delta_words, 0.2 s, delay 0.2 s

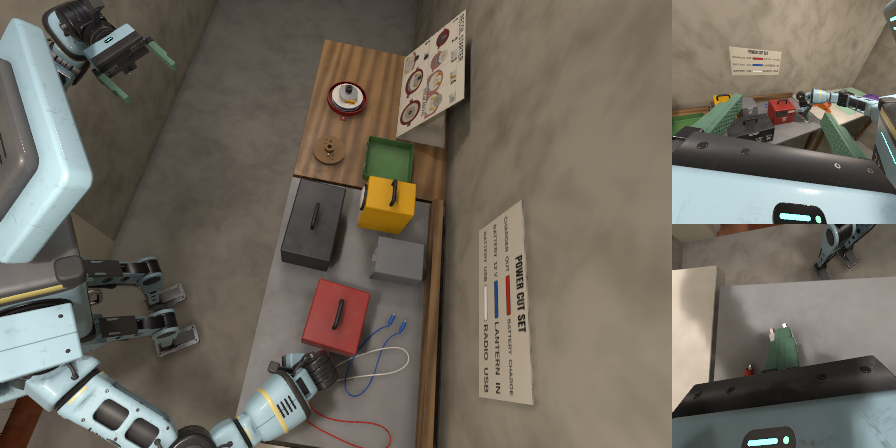R -46 1078 -36, -54 83 -16, -11 12 99, 0. L -329 621 565, 75 8 -65, -66 6 -75, 110. Base. Camera 1912, 10 92 38, 99 -11 0

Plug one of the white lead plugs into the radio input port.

R down 8 away 2 ccw 1 L right 0 B500500500
